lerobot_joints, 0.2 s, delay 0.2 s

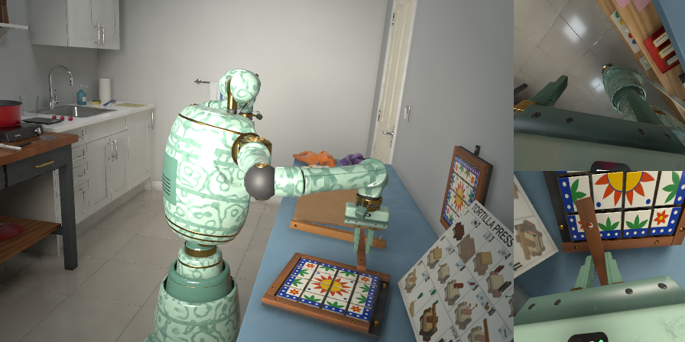R joints 102 118 -85 104 -128 117 76, 244 -629 88, 1 0 -100, -78 63 0, 21. L joints 118 86 -80 138 160 -134 105, 320 339 166, 0 0 -100, 0 -100 0, 110. Torso joints 249. Base. Camera -495 -1415 569, 44 86 -26, 90 -44 7
{"right_j1.pos": 101.9, "right_j2.pos": 118.0, "right_j3.pos": -84.8, "right_j4.pos": 103.7, "right_j5.pos": -127.5, "right_j6.pos": 116.7, "right_j7.pos": 75.9, "right_grip.pos": 19, "left_j1.pos": 117.8, "left_j2.pos": 85.6, "left_j3.pos": -80.3, "left_j4.pos": 138.2, "left_j5.pos": 160.2, "left_j6.pos": -134.1, "left_j7.pos": 105.5, "left_grip.pos": 100, "t1.pos": 248.8, "forward.pos": 0.0, "left.pos": 0.0, "turn_left.pos": 0.0}

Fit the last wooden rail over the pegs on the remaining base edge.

{"right_j1.pos": 99.6, "right_j2.pos": 119.1, "right_j3.pos": -84.0, "right_j4.pos": 92.7, "right_j5.pos": -127.1, "right_j6.pos": 115.3, "right_j7.pos": 73.8, "right_grip.pos": 10, "left_j1.pos": 117.7, "left_j2.pos": 85.6, "left_j3.pos": -80.4, "left_j4.pos": 138.3, "left_j5.pos": 160.1, "left_j6.pos": -134.1, "left_j7.pos": 105.4, "left_grip.pos": 100, "t1.pos": 248.8, "forward.pos": -0.1, "left.pos": 0.0, "turn_left.pos": 0.0}
